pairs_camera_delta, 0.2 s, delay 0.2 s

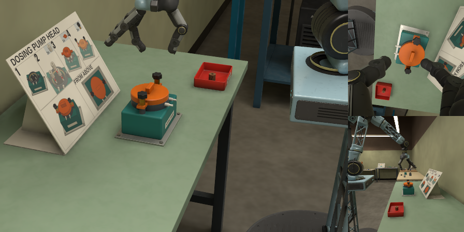R -46 -192 1519, -2 87 48, -99 -7 8, 59, tips 0 -42 176, 30 125 157, 0 40 178, -30 125 157. Camera 856, 3 -88 -48

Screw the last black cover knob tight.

done
